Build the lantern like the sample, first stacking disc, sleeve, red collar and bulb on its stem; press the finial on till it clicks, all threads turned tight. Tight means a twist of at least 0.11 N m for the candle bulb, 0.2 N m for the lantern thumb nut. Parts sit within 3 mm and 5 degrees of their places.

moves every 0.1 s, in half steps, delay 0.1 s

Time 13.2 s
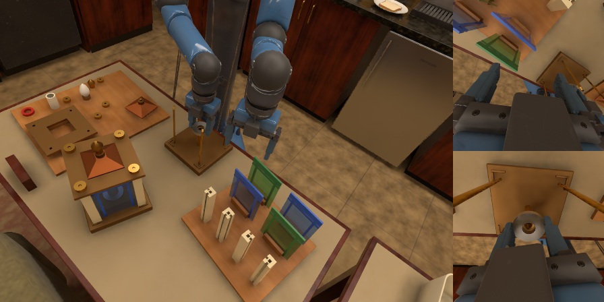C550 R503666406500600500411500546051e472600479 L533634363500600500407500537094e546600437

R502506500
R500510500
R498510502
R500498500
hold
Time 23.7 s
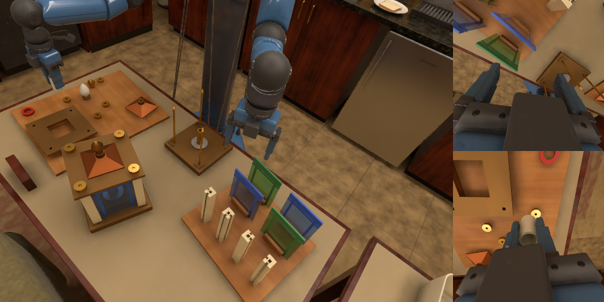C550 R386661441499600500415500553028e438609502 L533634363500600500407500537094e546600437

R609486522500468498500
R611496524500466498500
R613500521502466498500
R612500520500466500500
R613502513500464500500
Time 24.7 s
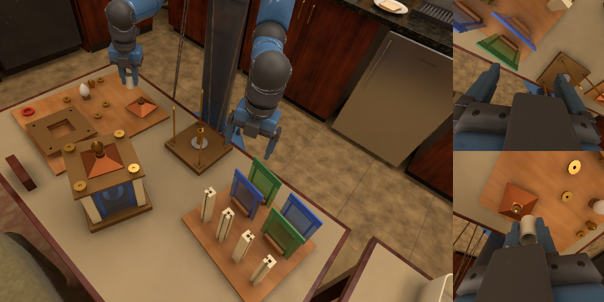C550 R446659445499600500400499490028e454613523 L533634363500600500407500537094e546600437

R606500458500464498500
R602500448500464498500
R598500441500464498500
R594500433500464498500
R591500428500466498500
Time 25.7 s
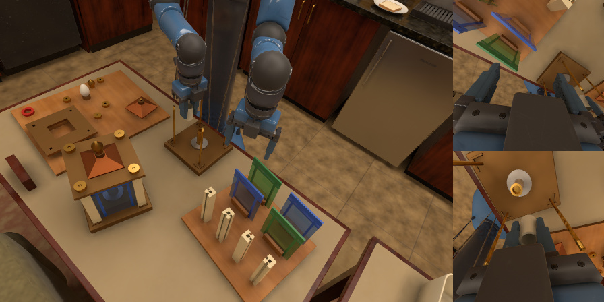C550 R497659412500600501426500432028e468604486 L533634363500600500407500537094e546600437

R545510462498482500500
R523518481498490500500
R509512494
R502502498
hold
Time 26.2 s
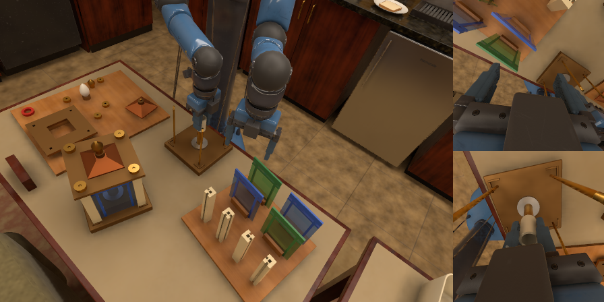C550 R503662406500600500433500426028e472600479 L533634363500600500407500537094e546600437

hold
hold
R500504502
R500508502
R500510500
R500510500
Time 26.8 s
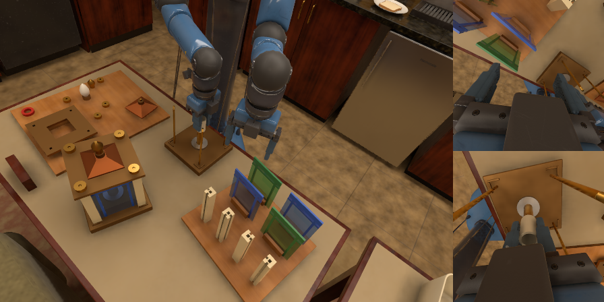C550 R503663406500600500433500426028e472600479 L533634363500600500407500537094e546600437

R500510500
hold
R500502500
hold
hold
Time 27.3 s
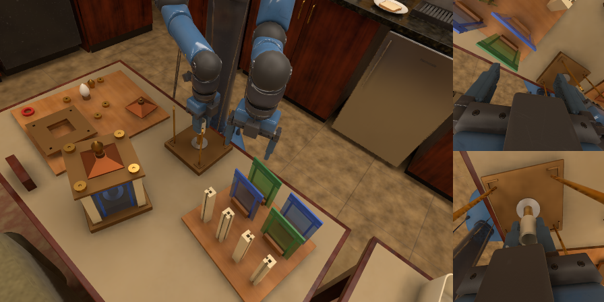C550 R503665406500600500433500426028e472600479 L533634363500600500407500537094e546600437

R498520502
R498540502
R500550500
R500550500498500500500
R500540500
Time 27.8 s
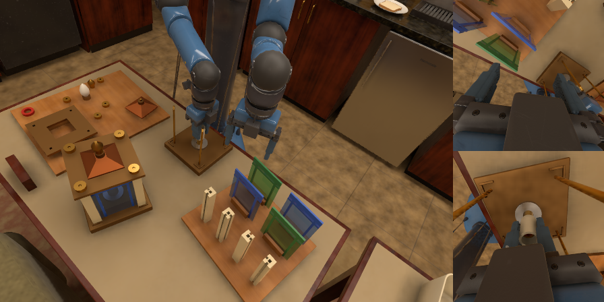C550 R503676406500600500433499426028e473599478 L533634363500600500407500537094e546600437

R500526500
R500512500
hold
hold
R500500500500500500523
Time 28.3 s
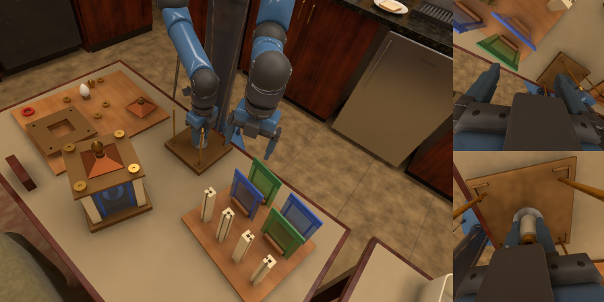C550 R503679406500600499433499426027e473599477 L533634363500600500407500537094e546600437

hold
hold
hold
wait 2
R500496500
R500478502
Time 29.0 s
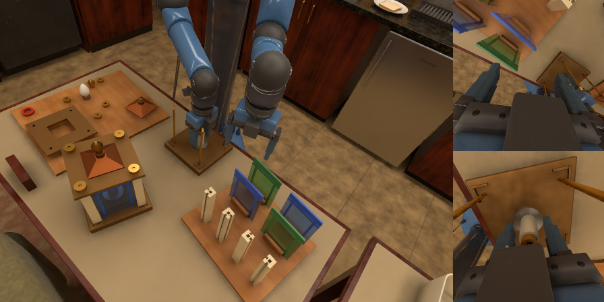C550 R503679406500600499433499426050e473599477 L533634363500600500407500537094e546600437

R500458502
R500436500
R498420500
R494414499
R489412498
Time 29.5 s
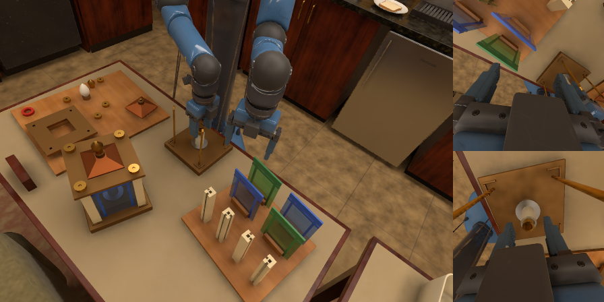C550 R503663406500600499433499426050e472601480 L533634363500600500407500537094e546600437

R481414496
R470418492
R456426487
R443436483
R422452479
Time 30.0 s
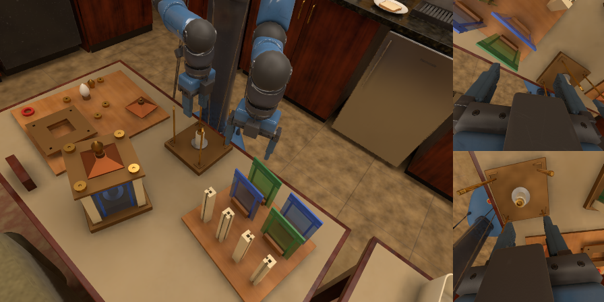C550 R495641404500600499433499426050e468600477 L533634363500600500407500537094e546600437

R403468475
R394488473
R390506472500498500500
R390520474
R393528475500498500503
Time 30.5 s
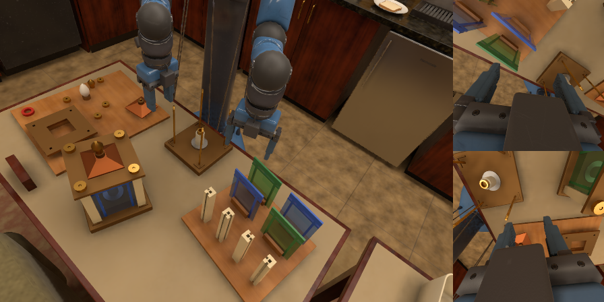C550 R467637397500600499434500425050e458599473 L533634363500600500407500537094e546600437

R394532479
R392534484
R392534492
R391534498
R391534506
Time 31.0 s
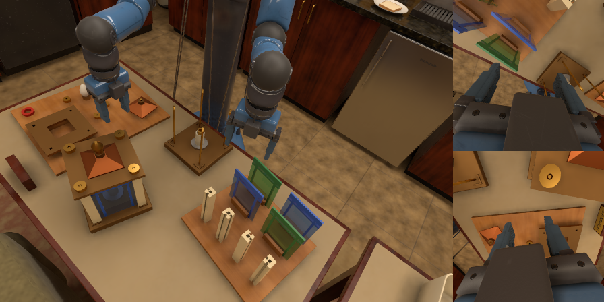C550 R438646392501600500434500425053e446597471 L533634363500600500407500537094e546600437

R393534514500498502500
R394534522
R396534530
R397534536
R400534541
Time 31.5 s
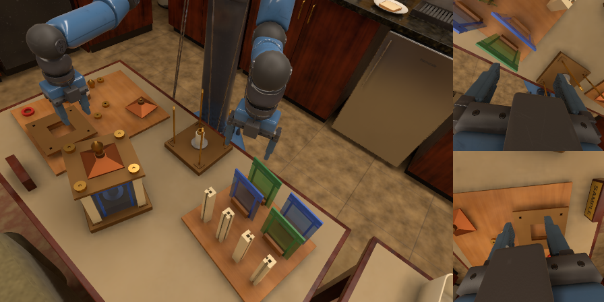C550 R408656398500600500435500424053e435596473 L533634363500600500407500537094e546600437

R402532549
R405532554
R407532556500498500500
R408532558500498502503
R408532558
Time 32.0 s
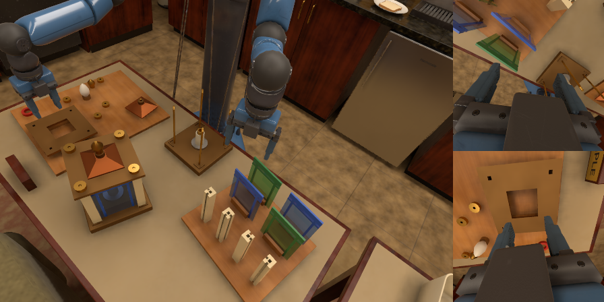C550 R382665412501600500435501424053e424596479 L533634363500600500407500537094e546600437

R408532558
R413528553
R422526549500498500500
R440518537
R462512524
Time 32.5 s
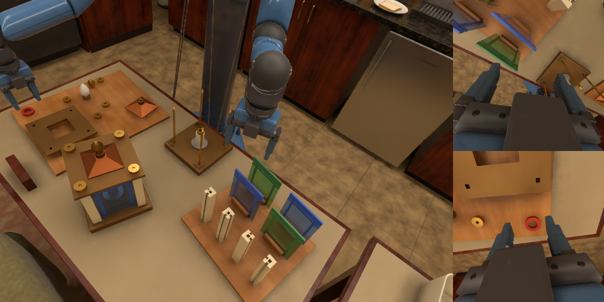C550 R358673426501600500436500423056e411591480 L533634363500600500407500537094e546600437

R484506511
R495500503
hold
hold
R502500500 L500500500
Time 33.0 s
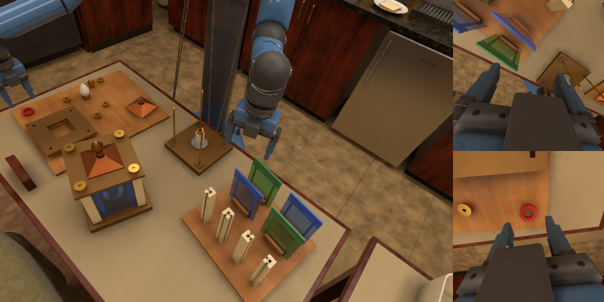C550 R355674429500600500436500423056e410590480 L533634363500600500407500537094e546600437

R502510500e502514502 L500510500e500510500
R500526500e502528502 L500524500e500526500
R500538500e500540502 L500536502e500538500
R500536500e500540502 L500536500e500538500
R500526500e502530502 L500528500e500528500
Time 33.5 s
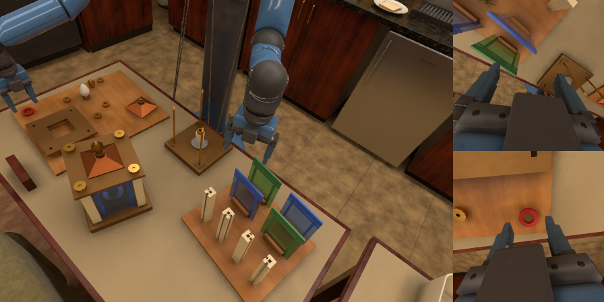C550 R355682429500600500436500423056e410597480 L533641363500600500407500537094e546608437

hold
hold
hold
hold
hold
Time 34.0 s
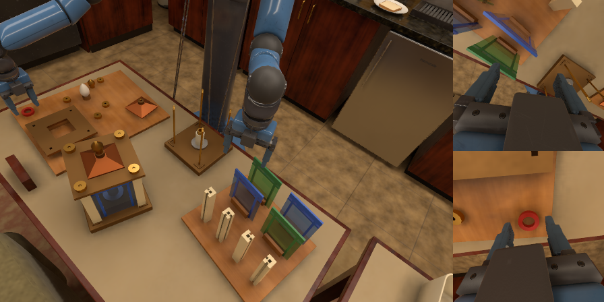C550 R355683429500600500436500423056e410599481 L533642363500600500407500537094e546609437

R502510498
R503518495
R504518497
R502514500
hold
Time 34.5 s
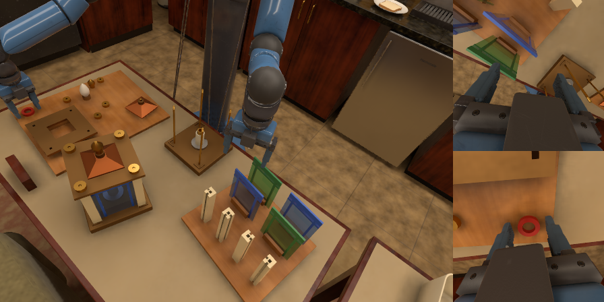C550 R355687428500600500436500423056e409597479 L533643363500600500407500537094e546609437

hold
hold
R500500502500500500460
R500500500500500500460
R500500500500500500460
R500500500500500500460
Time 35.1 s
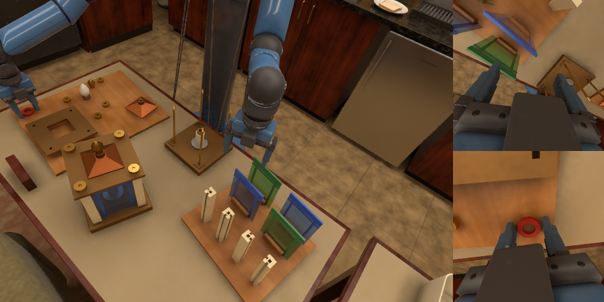C550 R355687428500600500436500423036e408596479 L533643363500600500407500537094e546609437

R500500502500500500490
R500500502500500500490
R500500500500500500490
R500500500
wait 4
R500496500 L500496500
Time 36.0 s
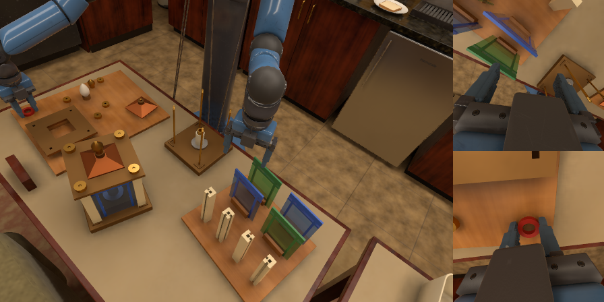C550 R355687428500600500436500423036e409596479 L533643363500600500407500537094e546609437

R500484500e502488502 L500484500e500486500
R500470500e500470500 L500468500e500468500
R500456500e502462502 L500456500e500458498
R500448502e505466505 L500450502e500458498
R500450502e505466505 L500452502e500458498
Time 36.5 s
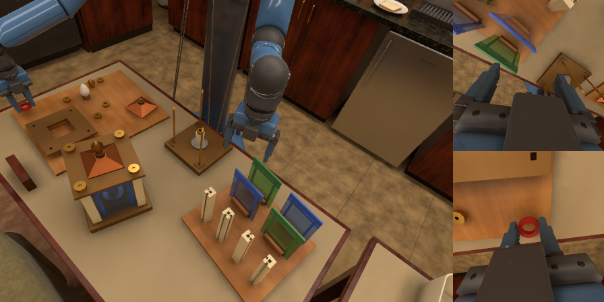C550 R355678428500600500436500423036e409590479 L533633363500600500407500537094e546601437

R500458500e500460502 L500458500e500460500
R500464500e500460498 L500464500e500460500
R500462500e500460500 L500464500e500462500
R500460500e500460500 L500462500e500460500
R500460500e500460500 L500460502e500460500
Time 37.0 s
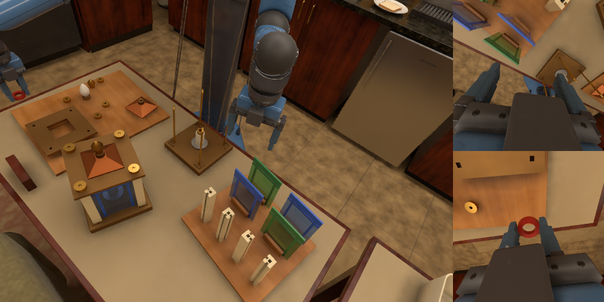C550 R355667428500600500436500423037e409579480 L533622363500600500407500537094e546590437

R500466500e498458498 L500466502e500462502
R500480502e495460495 L500480502e501468504
hold
R500500500
hold
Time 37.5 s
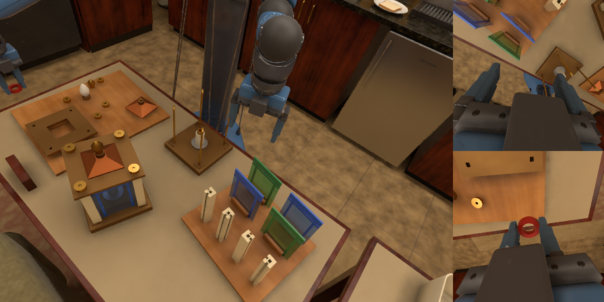C550 R355662428500600500436500423036e409572479 L533618363500600500407500537094e546584438

hold
hold
R520494498
R543488493
R571480489500502500500
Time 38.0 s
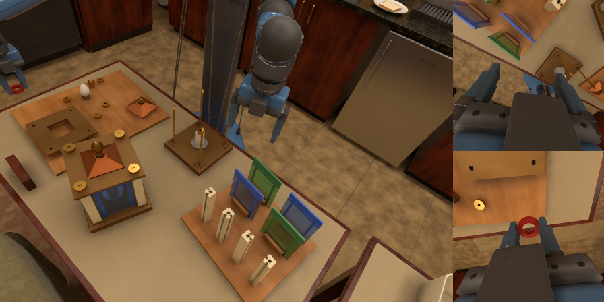C550 R360661427500600500436500423036e413576481 L533618363500600500407500537094e546584437

R591474487
R605472486
R611470483
R613470483
R611472485
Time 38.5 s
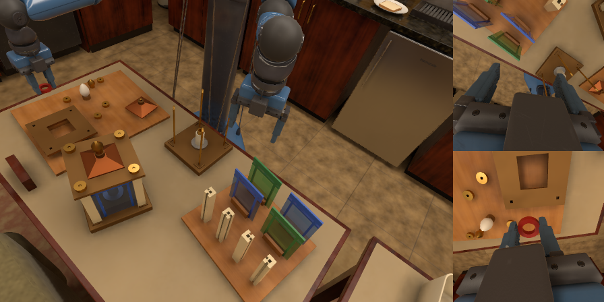C550 R388653423499600500436500424036e432588489 L533618363500600500407500537094e546584437

R611472485500502498500
R611472483
R613470483
R613470483
R613470483
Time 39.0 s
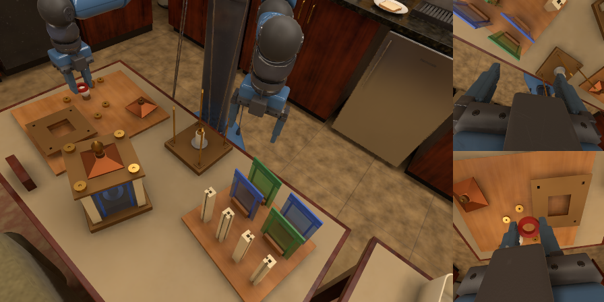C550 R418645419500600500435499424036e444592494 L533618363500600500407500537094e546584437

R613472483
R611472483500502498500
R611470483
R611470483
R610470481
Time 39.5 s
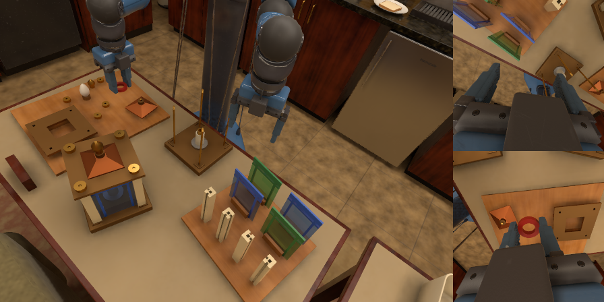C550 R449637414500600500434499425036e452592493 L533618363500600500407500537094e546584437

R612470481502502500500
R613474483
R613482483
R611492483
R607510484
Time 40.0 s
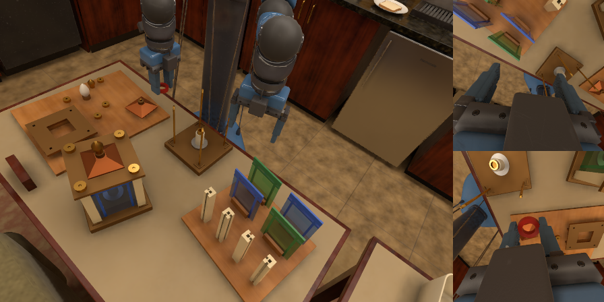C550 R479632410499600501433500425036e462589486 L533618363500600500407500537094e546584437

R601528485
R583546489
R563560491498502498500
R543572493
R529578494
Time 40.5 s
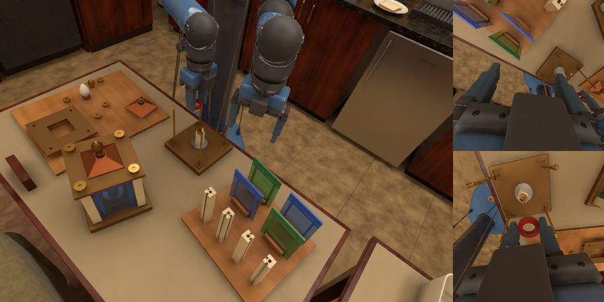C550 R500645407499600500433500426036e471585481 L533618363500600500407500537094e546584437

R520584496
R512582498
R504564499
R500544500
R498522500
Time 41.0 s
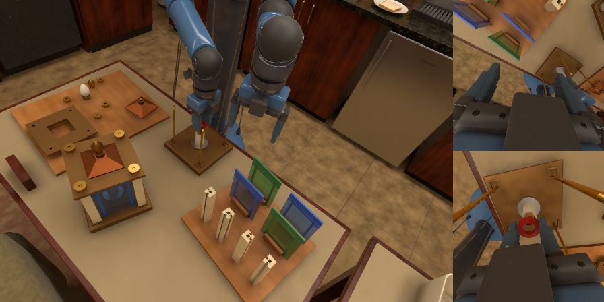C550 R504664406500600500433500426036e473582476 L533618363500600500407500537094e546584437

R498506500
hold
hold
R500500500
R500504500
R500508500
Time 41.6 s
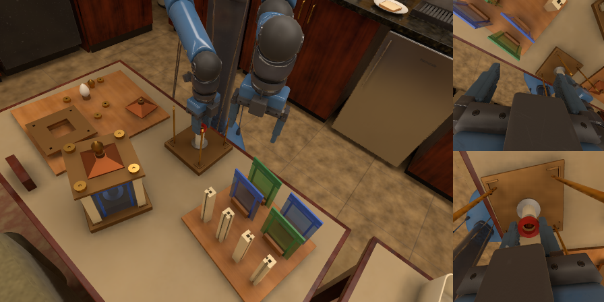C550 R503666406500600500433500426036e474581476 L533618363500600500407500537094e546584437

R500508500
R500508500
R500510500
R500510500
R500510500
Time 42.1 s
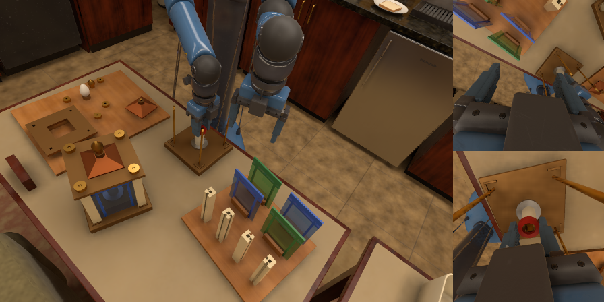C550 R503668406500600500433500426036e474581474 L533618363500600500407500537094e546584437

R500508500
hold
hold
hold
R498500502500500500520 L513512505
R498498500 L529528510
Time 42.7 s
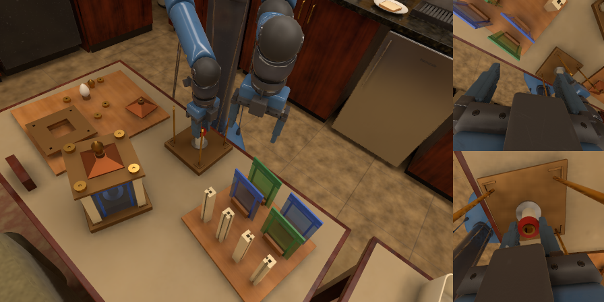C550 R503669406500600500433500426036e474580474 L533618363500600500407500537094e547585438

R500480500 L548546516
R496460499500498500500 L562558522
R471448500500492500500 L565564525
R445448499500486500500 L560558522
R414468498502478500500 L544544517
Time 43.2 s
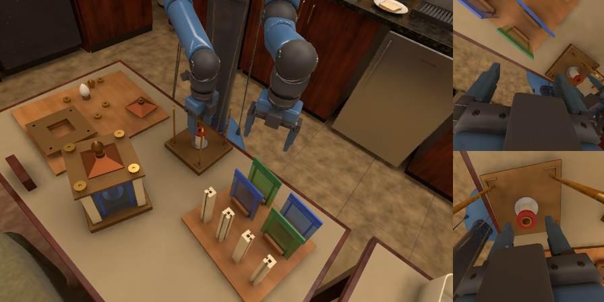C550 R499661406500600499436500423056e470584479 L548632368500600500407499537094e553589447

R393490496502472500500 L529528510
R383502498500470500500 L513514505
R384502500500470502500
R385502506500470502500
R386502513500468502500
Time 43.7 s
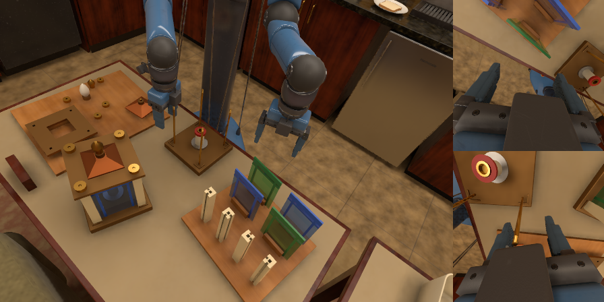C550 R470658405500600500458500409056e458588484 L553638370500600500407500537094e554590449

R388502523500466500500
R390500531498466500500
R394500538498466502500
R395502544500464502497
R396502548500464502500
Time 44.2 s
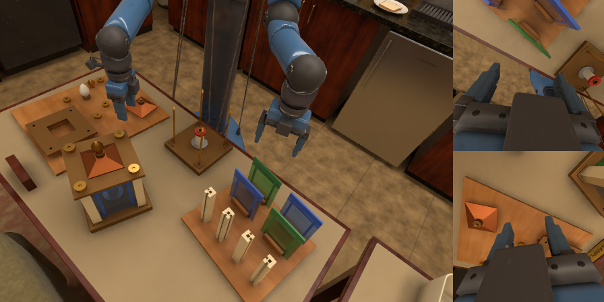C550 R440659413500600500489500401056e449592493 L553638370500600500407500537094e554590449

R400502551500464502500
R404502561500462502500
R410502568500460500500
R418502576500460500500
R426502585500460502500
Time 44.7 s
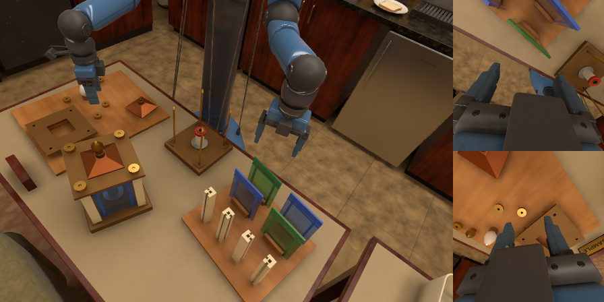C550 R413659429501600500525499403053e445594504 L553638370500600500407500537094e554590449

R433502590500462502500
R441506588500462502500
R456520573500470502500
R469534549500480502500
R483540526502488502500
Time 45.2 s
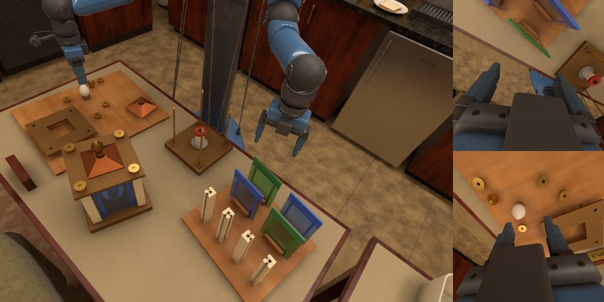C550 R398663451500600499554499416053e447596514 L553638370500600500407500537094e554590449

R492536510
R498520502500498500500
R500506500
hold
R500498500
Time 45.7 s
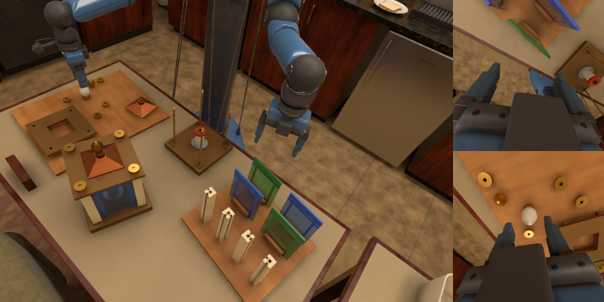C550 R396669454500600500558500418053e447596514 L553638370500600500407500537094e554590449

hold
hold
R502516498
R502532498
R502544500
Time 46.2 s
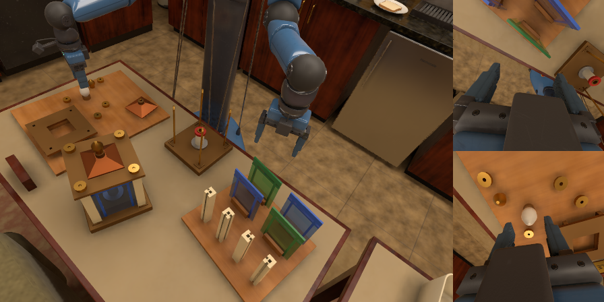C550 R396671453500600500558500418053e446596513 L553638370500600500407500537094e554590449

R500548500
R500542500
R500532500
R500516500
hold
